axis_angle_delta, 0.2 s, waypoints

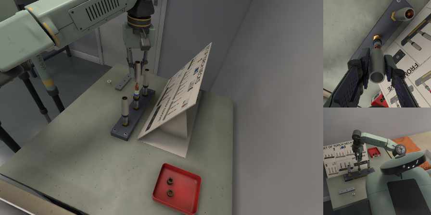R 630 197 216, -1 0 -100, 66 75 0, 24. Base. Camera 899 -192 526, -26 65 -71, 86 49 14

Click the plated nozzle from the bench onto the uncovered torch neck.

position: 0.1 0.0 -0.4; rotation: 0.02 -0.21 -0.98 1.1; gripper: 0.1
base: -0.1 0.0 0.0
